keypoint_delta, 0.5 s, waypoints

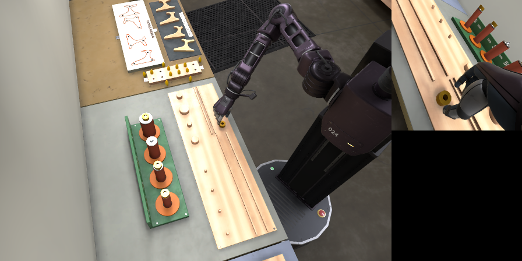R 125 983 664, 0 100 0, -68 0 -73, 25, tips 12 13 105, 13 66 106, 6 37 62, -9 34 56, -18 33 49. Base. Camera 1028, 1 85 52, 100 -1 0

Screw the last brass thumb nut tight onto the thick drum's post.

R500530498494500495504500506t500505500i500493500m500500500r500500500l501499501 B500500500
